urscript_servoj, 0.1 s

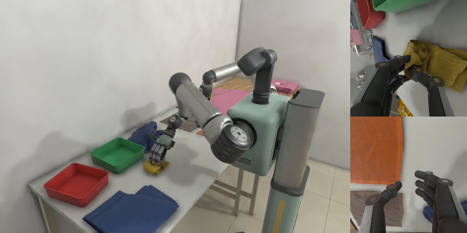R joints 129 51 -124 125 -75 17 63, 442 -270 97, 1 -1 -100, -9 100 -1, 29, tips 0 -24 145, 23 22 146, 0 22 146, -23 22 146. L joints 119 -18 -142 94 -81 32 -94, 481 158 51, 1 73 -68, -1 -68 -73, 1, tips 0 6 142, 23 -3 145, 0 -13 149, -23 2 143. Torso joints 617. Base. Camera -183 941 764, 52 -75 -41, -82 -57 0
servoj([2.2495, 0.8986, -2.1689, 2.1790, -1.3051, 0.2882, 1.1075]) # right
rq_move(197) # right
set_thumb([0.000, -0.024, 0.145]) # right
set_index([0.023, 0.022, 0.146]) # right
set_middle([0.000, 0.022, 0.146]) # right
set_ring([-0.023, 0.022, 0.146]) # right
servoj([2.0770, -0.3214, -2.4712, 1.6360, -1.4123, 0.5579, -1.6490]) # left
rq_move(253) # left
set_thumb([0.000, 0.006, 0.142]) # left
set_index([0.023, -0.003, 0.145]) # left
set_middle([0.000, -0.013, 0.149]) # left
set_ring([-0.023, 0.002, 0.143]) # left
set_torso([0.617])
set_base([0.000, 0.000, 0.0000])

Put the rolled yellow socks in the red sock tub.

set_index([0.023, 0.021, 0.147]) # right
set_middle([0.000, 0.023, 0.146]) # right
set_ring([-0.023, 0.021, 0.146]) # right
servoj([2.0487, -0.3523, -2.4823, 1.5825, -1.4187, 0.5762, -1.6589]) # left
rq_move(255) # left
set_thumb([0.000, -0.011, 0.131]) # left
set_index([0.023, 0.004, 0.141]) # left
set_middle([0.000, 0.007, 0.140]) # left
set_ring([-0.023, 0.006, 0.140]) # left
